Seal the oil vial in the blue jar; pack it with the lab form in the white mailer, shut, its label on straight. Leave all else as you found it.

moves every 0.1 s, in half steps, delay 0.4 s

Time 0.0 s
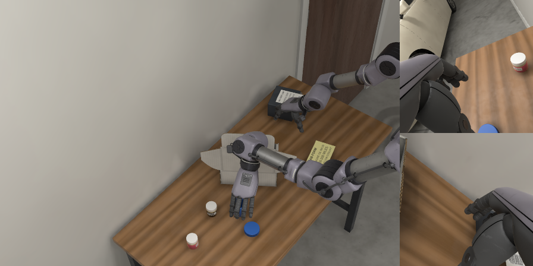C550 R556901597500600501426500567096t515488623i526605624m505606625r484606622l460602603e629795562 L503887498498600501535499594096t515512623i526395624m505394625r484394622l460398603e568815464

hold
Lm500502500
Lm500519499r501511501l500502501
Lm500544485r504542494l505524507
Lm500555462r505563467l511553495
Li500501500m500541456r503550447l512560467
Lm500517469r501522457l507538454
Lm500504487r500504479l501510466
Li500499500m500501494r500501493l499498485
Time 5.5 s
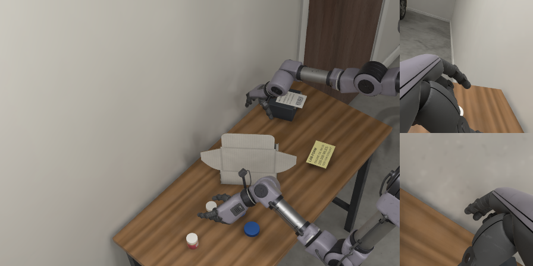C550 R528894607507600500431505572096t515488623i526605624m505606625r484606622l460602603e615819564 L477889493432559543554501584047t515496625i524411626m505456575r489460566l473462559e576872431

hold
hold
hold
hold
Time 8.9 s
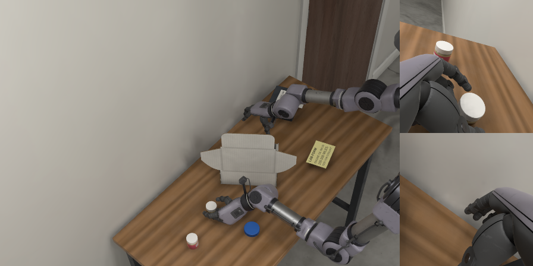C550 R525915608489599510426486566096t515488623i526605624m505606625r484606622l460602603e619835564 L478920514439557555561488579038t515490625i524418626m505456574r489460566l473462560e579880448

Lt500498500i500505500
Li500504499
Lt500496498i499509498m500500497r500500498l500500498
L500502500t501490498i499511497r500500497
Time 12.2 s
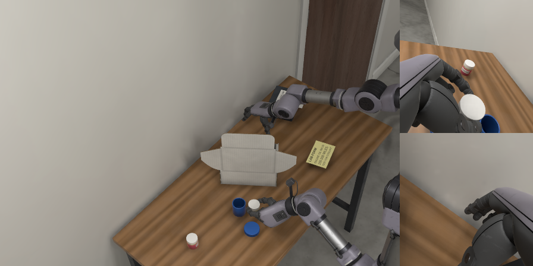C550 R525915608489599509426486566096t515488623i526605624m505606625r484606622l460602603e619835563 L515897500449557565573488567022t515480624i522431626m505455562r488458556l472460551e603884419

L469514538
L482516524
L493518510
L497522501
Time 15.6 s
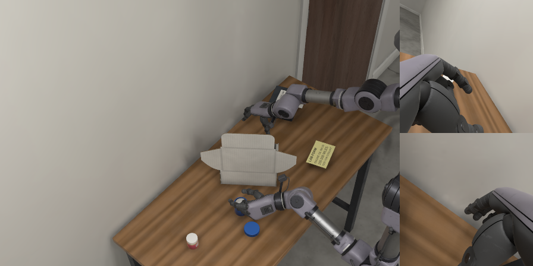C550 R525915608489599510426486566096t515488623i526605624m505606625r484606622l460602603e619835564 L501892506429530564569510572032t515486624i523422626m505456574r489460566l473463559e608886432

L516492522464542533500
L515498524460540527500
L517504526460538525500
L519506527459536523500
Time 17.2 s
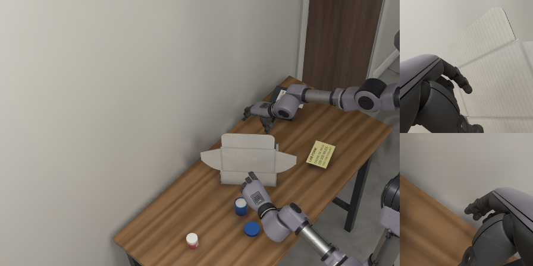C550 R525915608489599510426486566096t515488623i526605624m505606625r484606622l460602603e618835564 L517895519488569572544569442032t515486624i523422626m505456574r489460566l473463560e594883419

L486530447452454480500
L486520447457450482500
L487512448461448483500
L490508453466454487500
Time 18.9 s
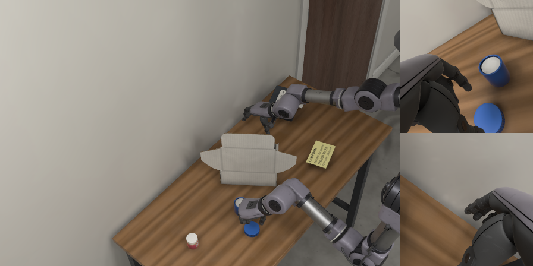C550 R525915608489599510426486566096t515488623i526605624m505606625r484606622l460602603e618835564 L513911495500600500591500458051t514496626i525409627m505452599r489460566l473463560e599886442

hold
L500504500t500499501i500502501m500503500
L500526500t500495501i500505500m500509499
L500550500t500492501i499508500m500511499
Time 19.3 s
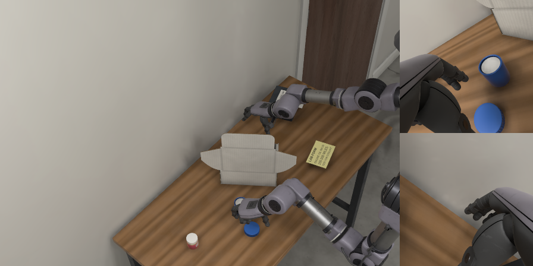C550 R525915608489599510426486566096t515488623i526605624m505606625r484606622l460602603e618835564 L513911495500600500591500458096t515512623i526396625m505398625r489460566l473463560e599886442

L501566498t500489501i499509500m500505500
L501566498t500489501i500504500m500505501
L500550500t500492499i500505500m500504500
L500534500t500503500i500502500m500504500
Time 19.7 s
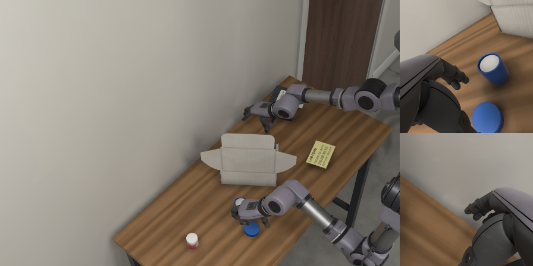C550 R525915608489599510426486566096t515488623i526605624m505606625r484606622l460602603e618835564 L513915495500600500591499458091t515508624i525402626m505403625r489460566l473463560e600886441

L500516500t500503500i500500499m500501500
Lt500498499i500501500m500501500
Lt500497499m500501500
Lt500494500i500504501m500504500r500499498l500500498
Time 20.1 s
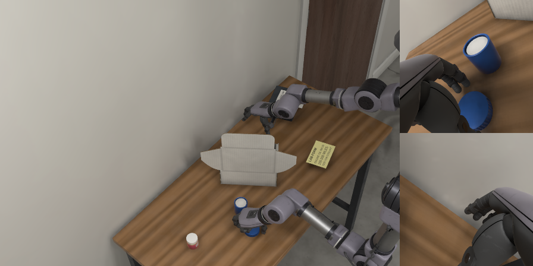C550 R525915608489599510426486566096t515488623i526605624m505606625r484606622l460602603e618834564 L513926495501600500591499458075t515498625i525409626m505409625r489460566l473463560e602886440

Lt500501500i500502500m500502500r500500501l500499500
Lt500498500i500505500m500504500r500500501l500500501
Lt500496500i499507500m500507500l500500501
Lt500492500i499510500m500510500
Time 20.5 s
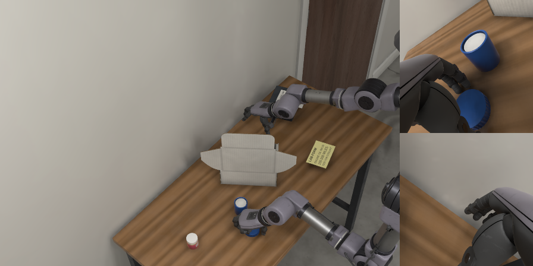C550 R525915608489599510426486566096t515488623i526605624m505606625r484606622l460602603e618835564 L513927495500600500591500458072t515497625i524410626m505411625r489460565l473463559e602886440

Lt499490500i499510500m500511500
Lt499490500i499510500m500507500
Lt500495500i500501500m500505500
Lt501497499i500502499m500501499
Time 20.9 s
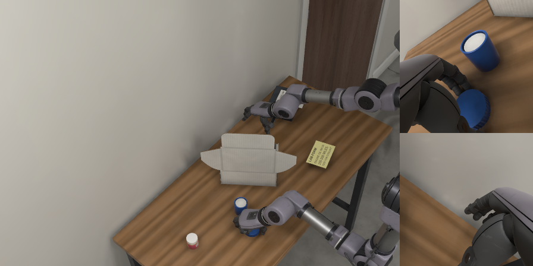C550 R525915608489599510426486566096t515488623i526605624m505606625r484606622l460602603e618835564 L513927495500600500591500458059t516493625i524418626m505418625r489460566l473462560e602886440

Lt502490499i500505499m500504499r500500497l500500498
Lt501484498i499509499m500507498
Lt501483498r500500497l500500497
Lt501481498i499511499m500510498r500500497
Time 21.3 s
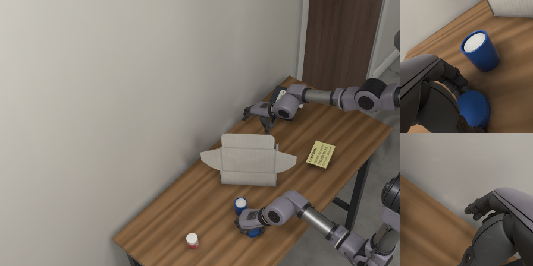C550 R525915608489599510426486566096t515488623i526605624m505606625r484606622l460602603e618835564 L513927495500600500591500458051t515489625i523423626m505423626r489460566l473462560e602886440

Li499511498r500500497l500500498
Lr500500497l500500498
Lr500500497l500500498
L500498500
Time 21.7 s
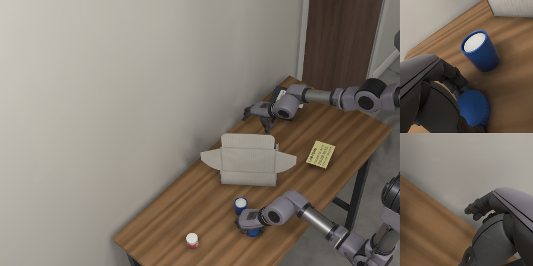C550 R525915608489599510426486566096t515488623i526605624m505606625r484606622l460602603e618835564 L513927495500600500591500458049t515488624i523424626m505424625r489460562l473462557e602886440

L500480500m500508498r500499497l500499498
L500460500
L497438501
L496430505501500503500r500499499l500499498
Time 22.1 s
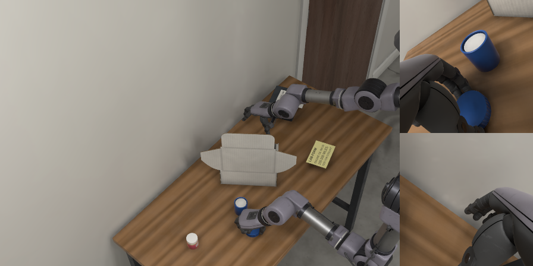C550 R525915608489599510426486566096t515488623i526605624m505606625r484606622l460602603e618835564 L513927495500600500591500458049t515488624i523425625m505425625r489460559l473462554e602886440

L494426519504500506500
L490432537507498511500
L483444560509498518500
L478460575510500520500
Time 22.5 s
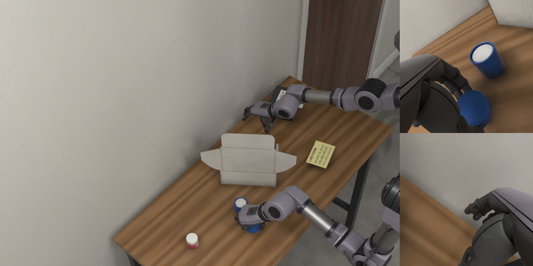C550 R525915608489599510426486566096t515488623i526605624m505606625r484606622l460602603e618834564 L512916495499600500591501458048t515488624i523424625m505426625r488459556l473461552e601886441

L479476577508500520500
L484488564505500516500
L491496541
L497500516501502504500
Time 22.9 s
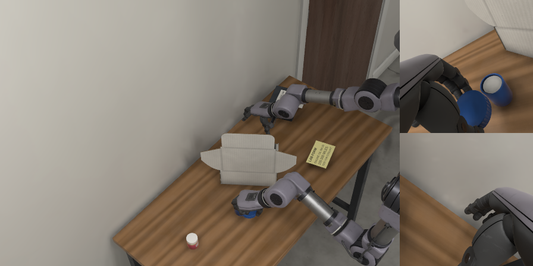C550 R525915608489599510426486566096t515488623i526605624m505606625r484606622l460602603e618835564 L509904506489599506590513459048t515488624i523424625m505426625r488458556l472461551e601885452

hold
hold
hold
hold
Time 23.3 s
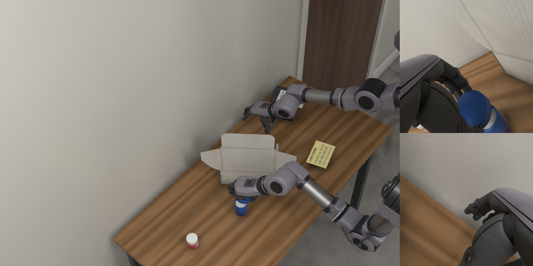C550 R525915608489599510426486566096t515488623i526605624m505606625r484606622l460602603e618835564 L506903515482598508589520459048t515488624i523424625m505426625r488458556l472461551e602883460

L501520498t503473495i499514498m500512497r500499500l500499500
L501538498t503470494i499515497m500513496
L503546499t503468493i499517497m500514496
L500536500
L500524500
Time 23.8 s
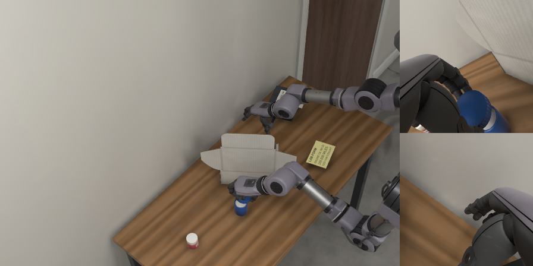C550 R525915608489599510426486566096t515488623i526605624m505606625r484606622l460602603e618834564 L506903515481598508589520459048t515488624i523424625m505426625r488458556l472461551e603883459

L497516501
L493508502
L490502505
L487500506497498495500
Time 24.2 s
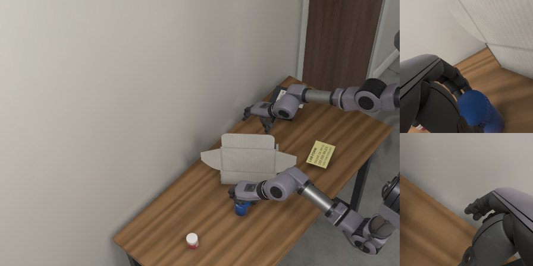C550 R525915608489599510426486566096t515488623i526605624m505606625r484606622l460602603e618834564 L506911515482598508589520459047t515487624i523424626m505426625r488457556l472460551e604884457

L490502505495498488500
L490504505492500480500
L491506503487502475500
L493506502490500478500
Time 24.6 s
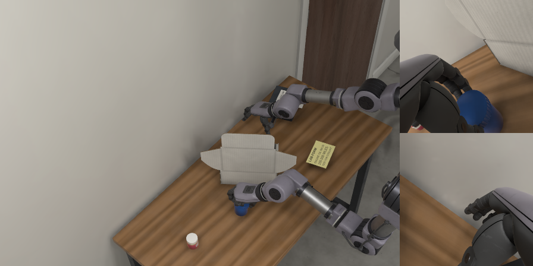C550 R525915608489599510426486566096t515488623i526605624m505606625r484606622l460602603e618835564 L505913515483598508589519459047t515487624i523424626m505426625r488457556l472460551e602883458

L497504501494500486500
hold
L502502501499500497500
L500502500
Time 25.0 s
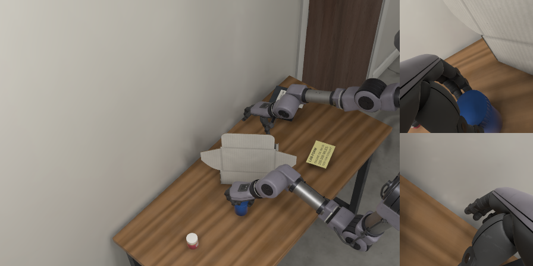C550 R525915608489599510426486566096t515488623i526605624m505606625r484606622l460602603e618835564 L504914516496600502591504458047t515487624i523424626m505426625r488457556l472460551e593881461

hold
hold
hold
L500504500
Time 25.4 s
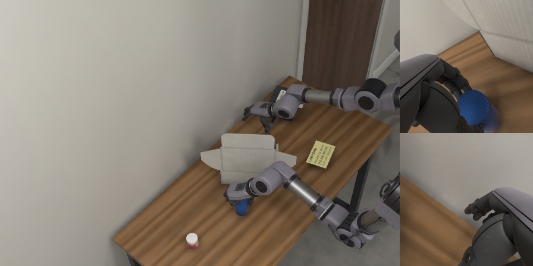C550 R525915608489599510426486566096t515488623i526605624m505606625r484606622l460602603e618835564 L504914516500600500591500458047t515487624i523424626m505426625r488457556l472460551e592881462

L500512500
L501514498500512500500
L503514499498536499500
L503514499498562499500
L505514497499582497500
L505514497499594497500
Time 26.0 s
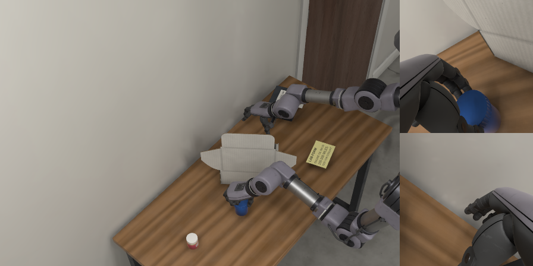C550 R525915608489599510426486566096t515488623i526605624m505606625r484606622l460602603e618834564 L503915516500600500591500458047t515488624i523425626m505426625r488457556l472460551e592881461

L505512497499600497500
L506512496499602497500
L504514495499602497500
L504514495499600497500
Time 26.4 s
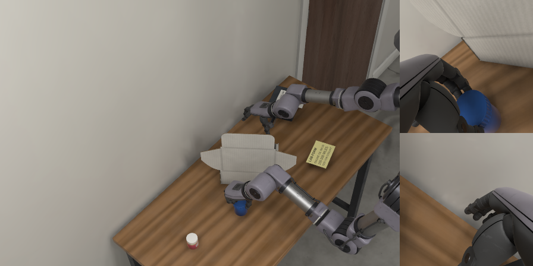C550 R525915608489599510426486566096t515488623i526605624m505606625r484606622l460602603e618835564 L503915516499600500564500423047t515488624i523425626m505426625r488457556l472460551e583880454

L504512495499600497500
L504512495499594497500
L504512495499578497500
L506512496499552497500
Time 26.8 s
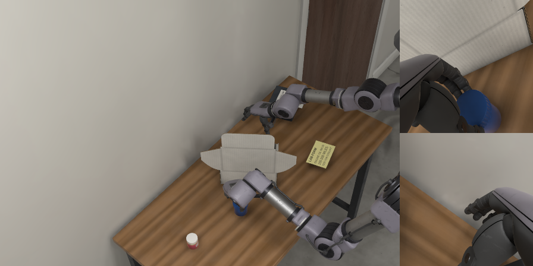C550 R525915608489599510426485566096t515488623i526605624m505606625r484606622l460602603e618835564 L503915517499600500491500400047t515488624i523425626m505427625r488457556l472460551e568874452

L506512496498528499500
hold
hold
hold
